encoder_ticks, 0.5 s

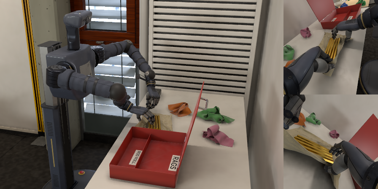R joints 82 -4 -125 105 -164 92 -53, 471 90 829, 42 5 -91, 90 7 42, 50, tips 15 15 124, 21 79 126, 4 80 126, -12 80 122, -28 82 109. L joints 89 78 -117 114 112 -29 -19, 418 252 856, -20 -28 -94, -77 63 -2, 0, tips 15 -41 125, 21 -52 126, 4 -50 126, -13 -47 121, -27 -49 109. Torso joints 680. Base. Camera 1031 -1624 1747, -31 87 -38, 94 33 0
2983,2007,629,3239,182,3090,1441,50,15,15,124,21,79,126,4,80,126,-12,80,122,-28,82,109,3060,2933,715,3345,3321,1719,1835,0,15,-41,125,21,-52,126,4,-50,126,-13,-47,121,-27,-49,109,680,0,0,2048

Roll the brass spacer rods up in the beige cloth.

3020,2036,588,3279,182,3073,1481,50,15,15,124,21,79,126,4,80,126,-12,80,122,-28,82,109,3059,2932,714,3345,3322,1720,1833,0,16,-53,121,20,-43,123,4,-46,124,-13,-47,121,-27,-50,109,680,0,0,2048
